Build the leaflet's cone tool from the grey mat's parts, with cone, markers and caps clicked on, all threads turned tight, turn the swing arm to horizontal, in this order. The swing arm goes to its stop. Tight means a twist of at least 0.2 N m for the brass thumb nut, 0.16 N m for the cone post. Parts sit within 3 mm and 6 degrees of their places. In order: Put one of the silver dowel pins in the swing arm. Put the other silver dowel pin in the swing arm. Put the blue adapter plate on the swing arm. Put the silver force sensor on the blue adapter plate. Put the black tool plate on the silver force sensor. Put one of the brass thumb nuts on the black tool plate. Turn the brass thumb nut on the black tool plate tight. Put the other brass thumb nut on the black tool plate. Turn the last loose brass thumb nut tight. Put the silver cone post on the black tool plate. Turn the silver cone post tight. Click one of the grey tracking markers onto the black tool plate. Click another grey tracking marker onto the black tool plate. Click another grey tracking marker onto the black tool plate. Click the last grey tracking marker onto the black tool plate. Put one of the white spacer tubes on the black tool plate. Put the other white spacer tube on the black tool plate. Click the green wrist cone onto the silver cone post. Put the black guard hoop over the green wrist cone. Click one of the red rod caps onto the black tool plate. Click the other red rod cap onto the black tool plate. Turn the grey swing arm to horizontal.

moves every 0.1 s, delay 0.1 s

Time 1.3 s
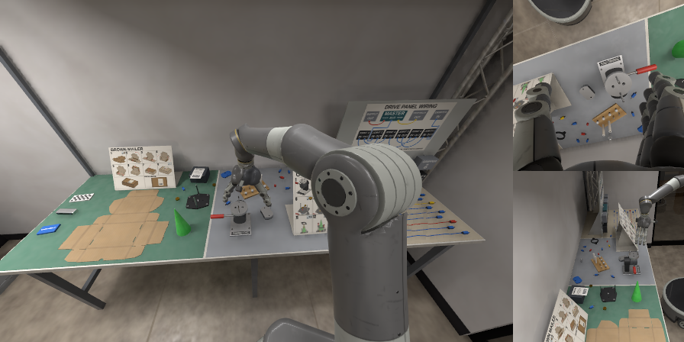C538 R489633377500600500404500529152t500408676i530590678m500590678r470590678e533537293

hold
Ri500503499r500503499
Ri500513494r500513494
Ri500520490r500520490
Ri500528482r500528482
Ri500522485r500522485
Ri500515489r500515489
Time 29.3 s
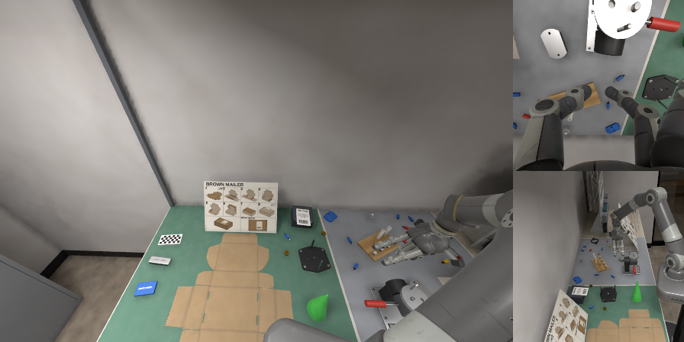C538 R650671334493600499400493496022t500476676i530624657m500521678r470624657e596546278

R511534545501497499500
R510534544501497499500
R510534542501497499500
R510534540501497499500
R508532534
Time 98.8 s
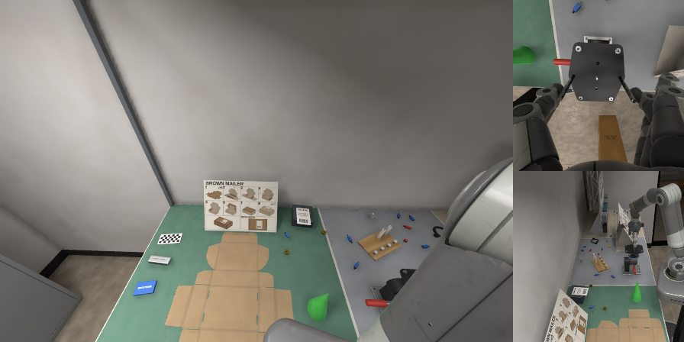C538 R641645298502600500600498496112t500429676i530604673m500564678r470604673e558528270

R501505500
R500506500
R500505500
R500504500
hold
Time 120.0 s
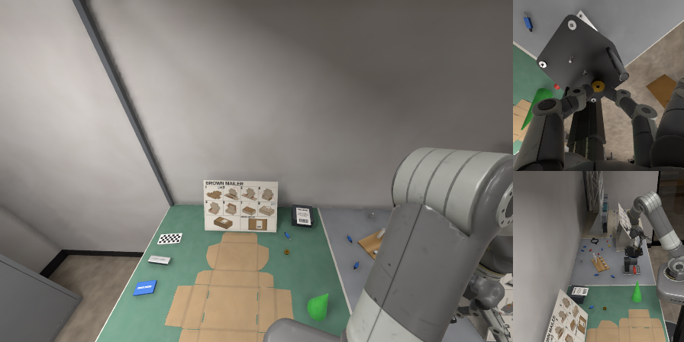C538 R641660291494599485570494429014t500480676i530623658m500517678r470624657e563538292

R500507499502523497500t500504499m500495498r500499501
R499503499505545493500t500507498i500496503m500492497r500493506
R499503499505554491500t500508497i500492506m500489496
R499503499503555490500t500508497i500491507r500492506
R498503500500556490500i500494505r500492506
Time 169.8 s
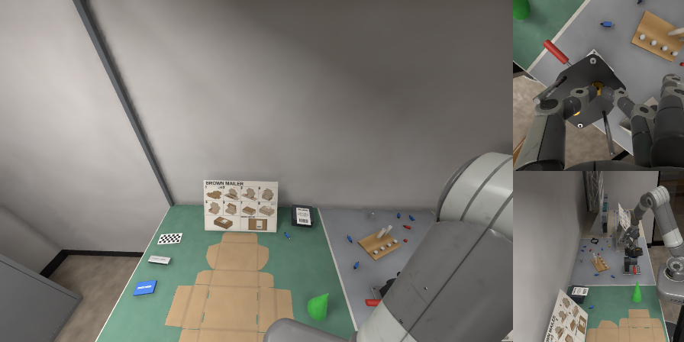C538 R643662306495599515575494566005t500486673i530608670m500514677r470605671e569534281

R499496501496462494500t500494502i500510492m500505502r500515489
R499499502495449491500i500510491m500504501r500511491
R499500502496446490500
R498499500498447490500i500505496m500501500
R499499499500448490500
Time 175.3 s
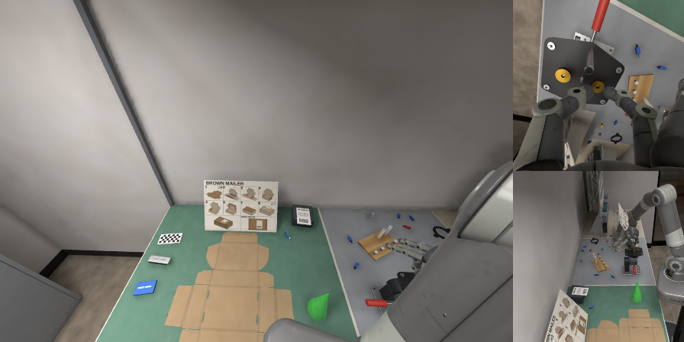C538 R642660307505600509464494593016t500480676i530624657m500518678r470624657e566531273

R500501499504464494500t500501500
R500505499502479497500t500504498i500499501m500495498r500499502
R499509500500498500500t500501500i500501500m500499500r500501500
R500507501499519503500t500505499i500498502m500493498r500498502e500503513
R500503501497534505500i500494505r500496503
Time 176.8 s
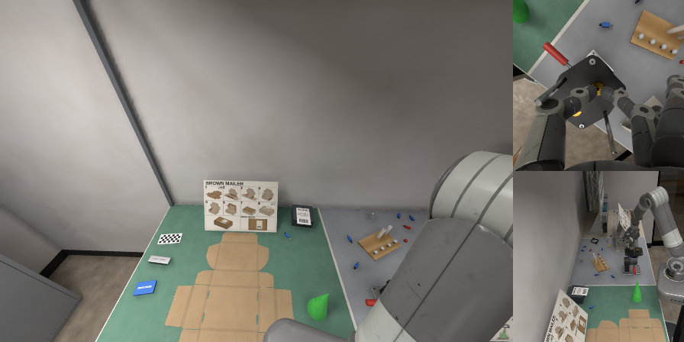C538 R642661306495599516576494564003t500486674i530614666m500512676r470610668e568534282

R499498502495451492500t500494502i500509493m500506502r500512491
R499500502496447490500
R499500500497446489500
R498499499499446489500
R499499499501449491500
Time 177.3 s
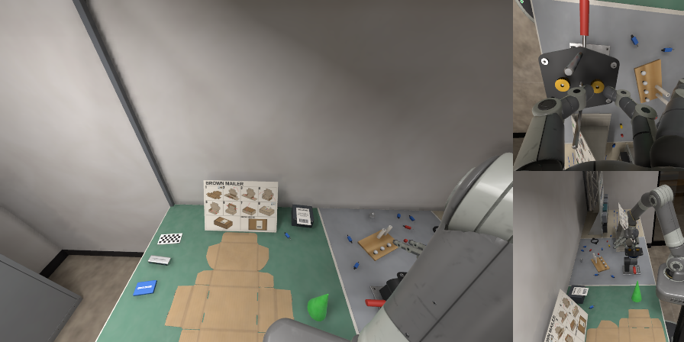C538 R642660307502600507491493599015t500480676i530624658m500518678r470623658e566532277

R500500499503455492500r500502498
R500501499504460493500t500502500m500498500
R499504499503473495500t500503499i500501499m500496499r500501499
R500508499t500501500m500499500r500502498
R500508501499510502500i500502498
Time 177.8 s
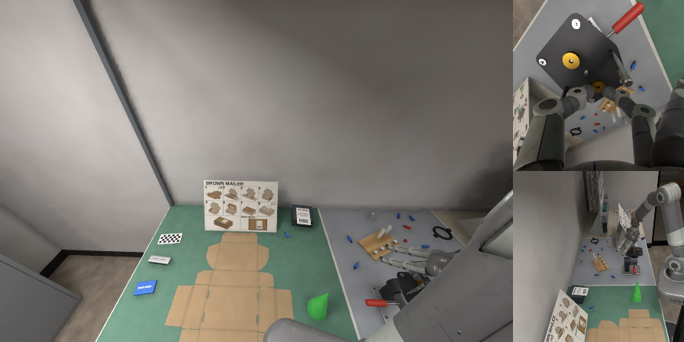C538 R642661307507599515429494570012t500481676i530623659m500516678r470623659e566529268

R500504501497529505500r500503497e499504517
R501504501496540507500e498506522
R501504502497547509500e501508523
R501503501498552510500
R501504500500555511500i500503497
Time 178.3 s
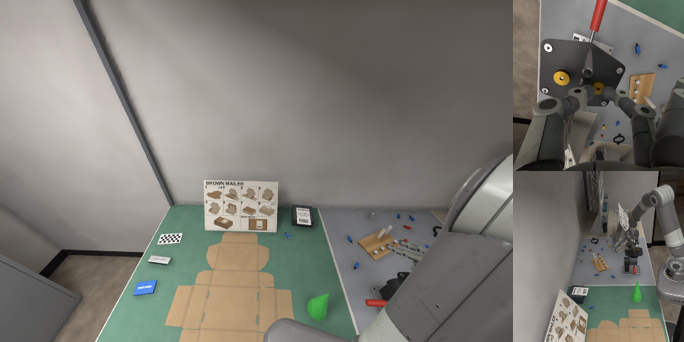C538 R642662307503600508486493599011t500481676i530623659m500516677r470622659e567532276

R501504500502555511500
R501503499504555510500m500501502
R500504499505552509500t500500501e500504510
R499503500503532505500m500502502
R499503501501511502500
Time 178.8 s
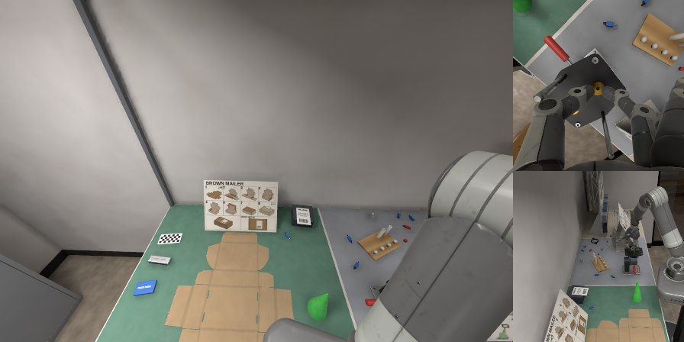C538 R643662306495599515575493566012t500481676i530622659m500516678r470622659e568534283

hold
hold
R499498502t500498500m500505501
R499494502499497500500
R500495502497477497500t500498500m500503500
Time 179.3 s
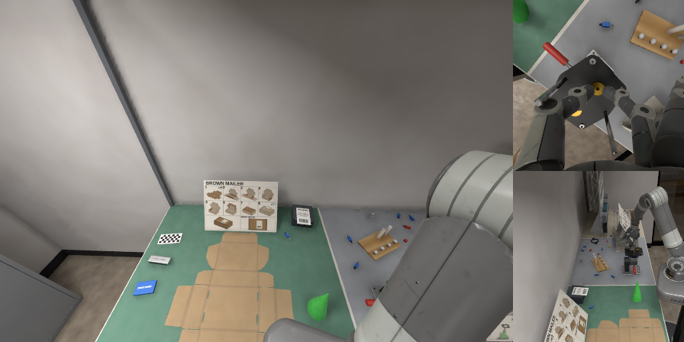C538 R642661306495599516577494564015t500480676i530622659m500518679r470622659e567534283

R500497501495456493500m500500499
R500499501496448491500m500499499
R498500501497447490500m500499499
R498500500499446489500
R498499500501447490500
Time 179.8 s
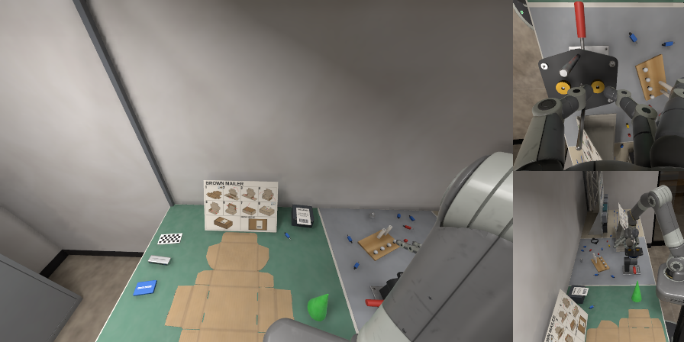C538 R642660307501600507500493600017t500479676i530622659m500519678r470622659e567532278

R499500499502453491500
R500500498504458492500
R500502499504466495500t500502499i500502498m500499500r500502498
R500507499502483497500t500506498i500501499m500493498r500501499
R500510500500502500500t500502499i500502498m500499499r500503498
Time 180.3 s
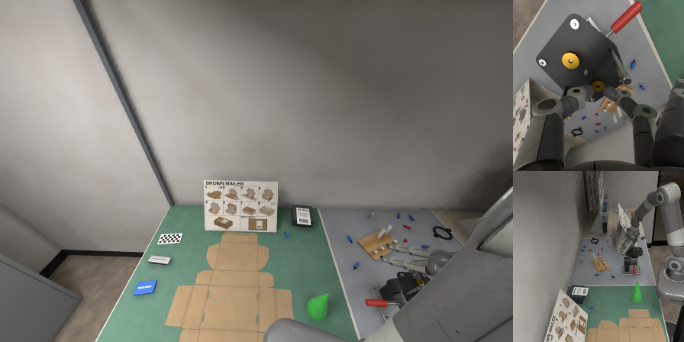C538 R642660307507599515431494572016t500479676i530622659m500519678r470622659e566529269

R500505502498522504500t500505498i500501499m500493497r500501499e499504515
R500503502496536506500t500504499i500499501m500495499r500499501
R500503502496544508500i500498501r500495504
R501503501497551509500i500498501m500495499
R501503500499555511500t500505498i500498501m500494498
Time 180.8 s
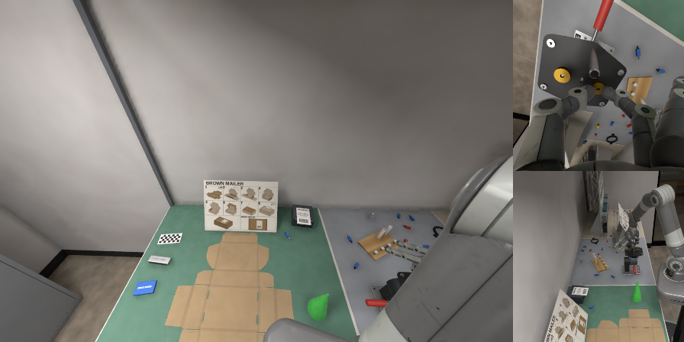C538 R642662307504600508478493597011t500482675i530619662m500515677r470620661e566531275

R501503500501555511500i500493505m500493498r500495504
R501503500503555510500t500506498i500492506m500492497r500493505
R500503499505555509500t500507498i500492505m500491497r500493505e501505512
R500500499505540507500t500506499i500498502m500493498r500497502
R500495500502518503500t500502500i500506496m500498500r500505496
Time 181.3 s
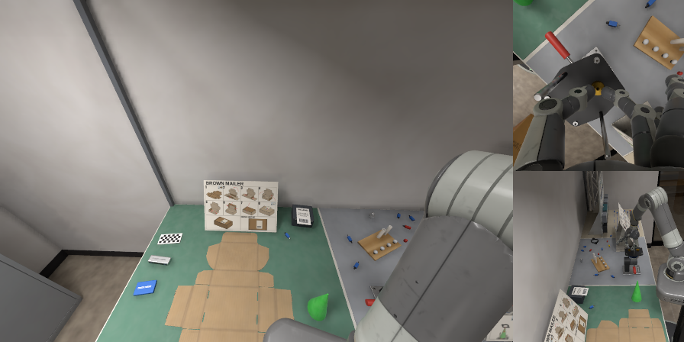C538 R643662306495599514572493569008t500483675i530610668m500515676r470611667e568535283

R499493501499490499500t500497501i500513491m500503501r500512491
R499496502496464495500t500494502i500512490m500506502r500513490
R500499502495450492500
R499500501496446490500r500503497
R498499500498446489500t500498500
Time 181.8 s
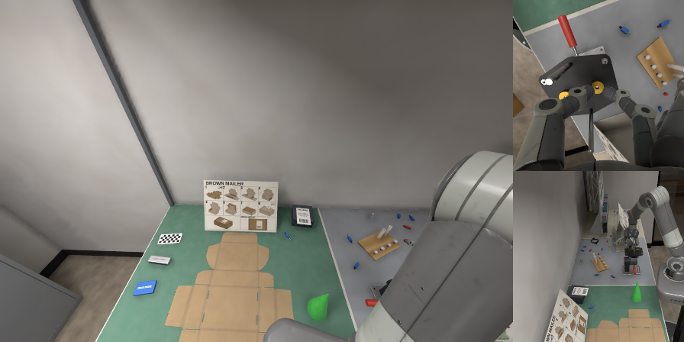C538 R642660307497600508530493595014t500481676i530624658m500517678r470624658e567534281

R498499499500446489500
R499500500502450491500r500504497
R500500499503456492500
R500501499504462493500r500503497
R499505499503476496500t500503499i500499501m500495498r500499501
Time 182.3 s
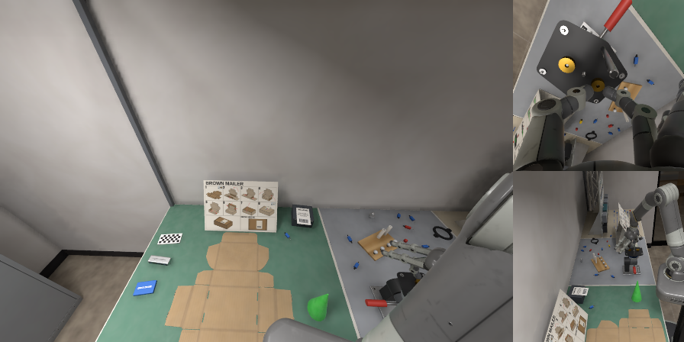C538 R642660307507599513439494579015t500479676i530625657m500518678r470624657e566530271

R500509499501493499500t500502500i500501500m500499500r500500501
R501507501499515503500t500504499i500499501m500495498r500498501e501504513
R500503501497532505500t500504499i500494505m500495499r500497503
R500503502496541507500i500494505r500496504
R501503502496548509500i500498502r500498502
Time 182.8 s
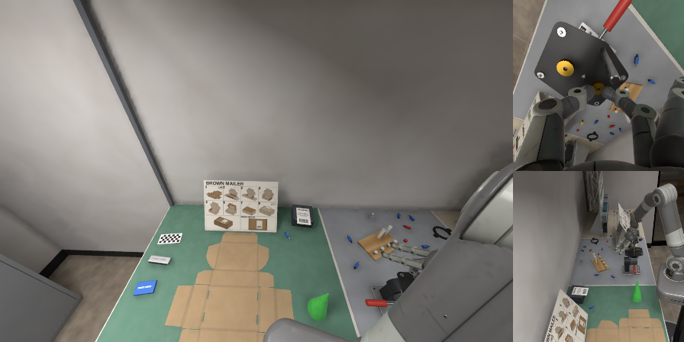C538 R642662307506599511453493588011t500481675i530619662m500515677r470620661e566530273

R502503501498553510500i500501499m500494499r500498502
R501503500500555511500t500505498i500501499m500493498r500497502
R501503499502555511500i500499501m500492498r500496503e504509519
R501504499504555510500t500506498i500498501m500491497r500495504
R500502499505548508500i500501500r500495504
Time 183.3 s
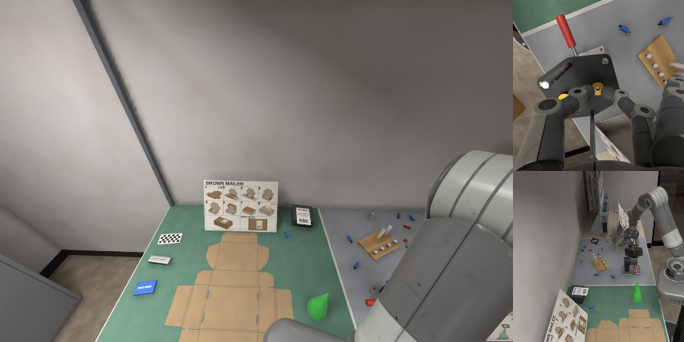C538 R642662307496599511551493586009t500482675i530614666m500514677r470616664e567534283

R499497499503528504500t500503499i500503497m500496499r500500499
R499494501500502500500t500499500i500509493m500501500r500507495
R499495501497474496500t500496501i500509492m500505501r500512490
R499497501495454493500i500511491
R500499501495447491500i500505496
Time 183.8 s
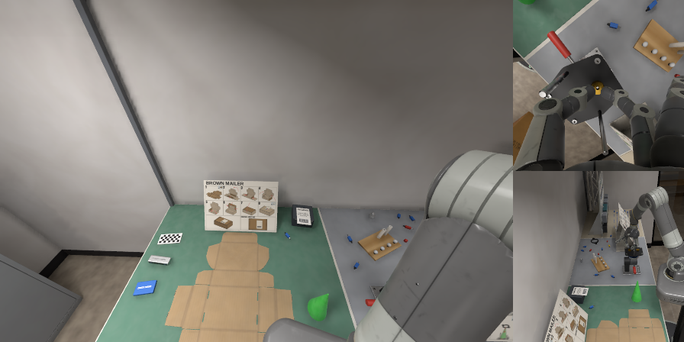C538 R642660306496599511556493582010t500482675i530620662m500515677r470621660e567534282

R499500501497446490500t500498501i500504496e496494490
R498500500499446490500
R498499500501448490500i500502498
R499500498503454491500i500504496
R500500498504459493500
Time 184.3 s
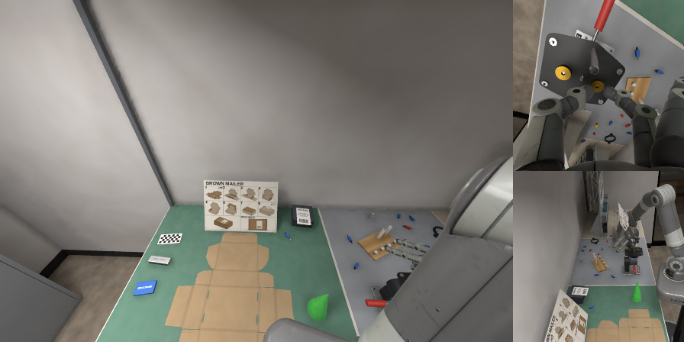C538 R642660307506599509458494590016t500479676i530621660m500518678r470624657e565531275

R500503499503469495500t500502499i500503497m500498499
R500508500502486498500t500506498i500501499m500492497r500496503
R500508501500506501500t500502499i500503497m500497499r500499500
R500504501497526504500t500506498i500501499m500492497r500496503
R501503501496538506500t500509497i500497502m500486495r500493505
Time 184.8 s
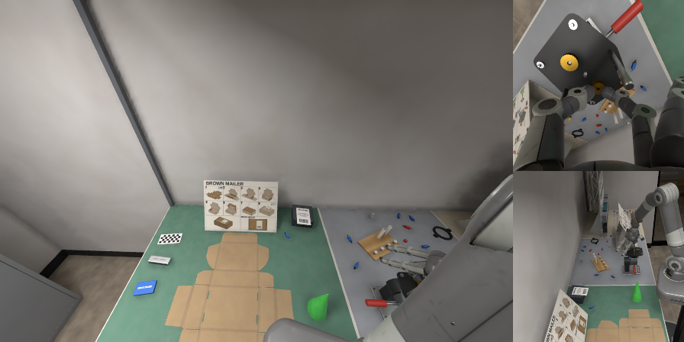C538 R642663307507599514436494576010t500482675i530620661m500515676r470622659e567530271

R501503502497546508500t500511496i500494505m500483493e499508525
R501503501498552510500i500493505r500492506
R501503500499555511500t500507498i500495503m500485494r500492505
R501504499501555511500t500504499i500496503m500488495r500492505
R500504499504555510500t500503499i500493504m500490496r500492505
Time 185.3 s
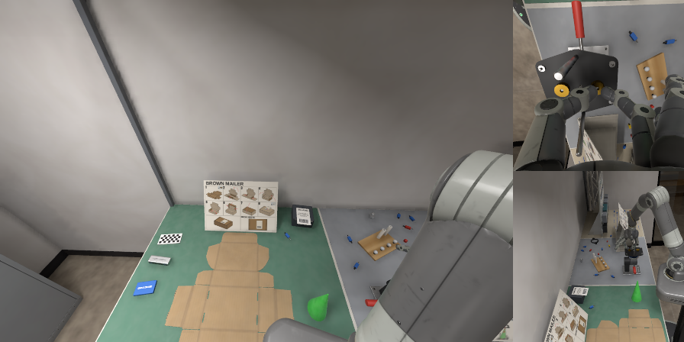C538 R642662307498600507524493597004t500486673i530610668m500514676r470611667e567534281

R500504498506554509500t500502500i500493504m500491497r500494504e500505509
R499504499504536506500t500501500i500496502m500493497r500494504
R499503501501514502500i500495503r500494504
Rt500500501i500495503m500494498r500493504
Rm500495498r500493504
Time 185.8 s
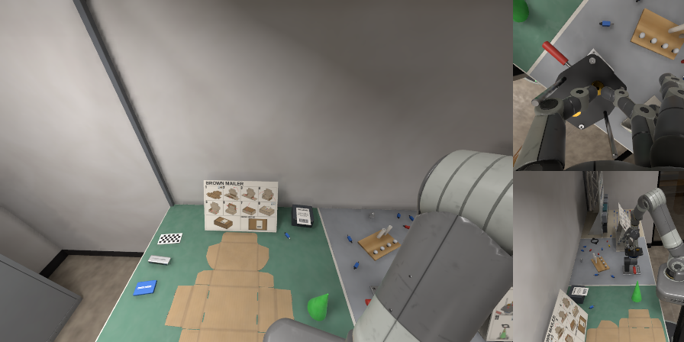C538 R643662306495599516577494563005t500486673i530603673m500514676r470602673e567535286

Rt500499500i500498501r500494503
R499499501t500498501i500504498m500497499r500502499
R499494501501499500500t500496502i500513492m500501500r500516491
R499494501499482497500t500494502i500520487m500504501
R499496501495460494500t500494502m500505502r500520487
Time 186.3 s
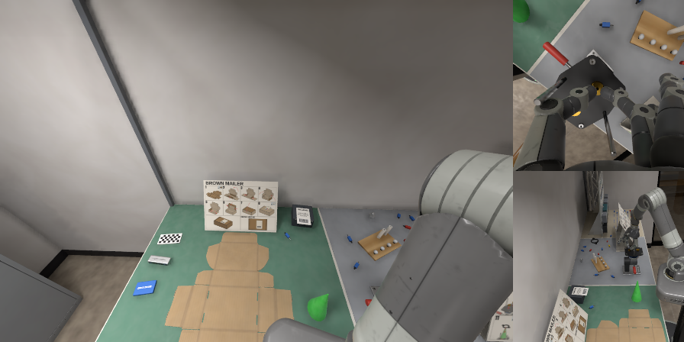C538 R642661306495599516574493567006t500484674i530607670m500514676r470605671e567535284

R499499502494449491500i500511491r500515488
R499500502496446490500i500508493m500502501r500512490
R498500500499446490500
R499500499501447490500
R499500499502451491500
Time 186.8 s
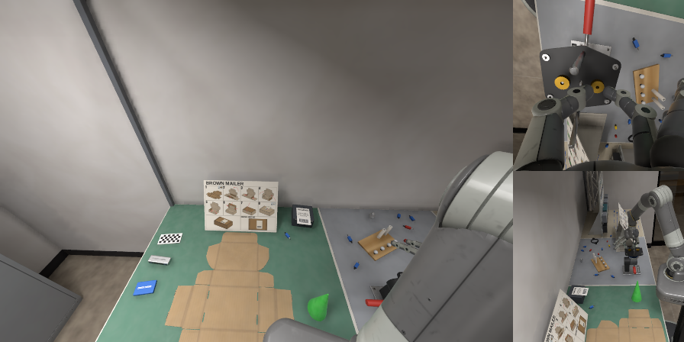C538 R642660307503600508484493598015t500479676i530624658m500518678r470624657e566532278

R499500499503457492500
R500501499504464494500t500501500m500499500
R500505499503479497500t500504499i500498502m500494498r500498502
R500509499501498499500t500501500i500500499m500499500r500500501e502502506
R500507501498519503500t500504499i500498501m500494498r500498502
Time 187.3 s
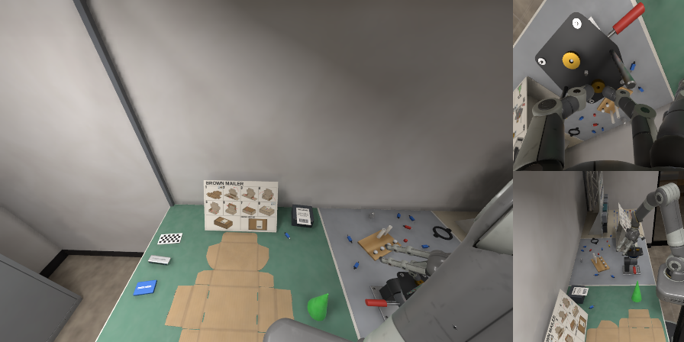C538 R642662307507599516428494570011t500481676i530624657m500515677r470624657e566530270

R500503502496534505500t500500501i500501499m500501501r500500499
R501504502496543507500t500502500i500501500m500499500
R501503501497549509500t500505498i500497503m500495498r500499500
R502503501499554511500i500493506m500495499r500498501
R502504500501555511500i500493506r500498502e504511524
